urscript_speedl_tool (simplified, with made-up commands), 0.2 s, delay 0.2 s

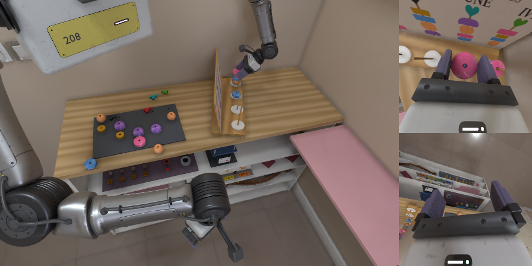R 26 598 195, 0 100 0, -73 0 -69, 94. L 209 661 967, -67 74 5, 7 0 100, 53. Base. Camera 1679, 1 76 65, 100 -1 0

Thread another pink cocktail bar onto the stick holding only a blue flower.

right: speedl(in_tool([0.000, 0.000, 0.000, 0.00, 0.00, 0.00]), a=5)
right: rq_move(0)
left: speedl(in_tool([-0.040, -0.004, 0.041, 0.00, 0.00, 0.00]), a=5)
left: rq_move(118)
set_base([0.000, 0.000, 0.00])
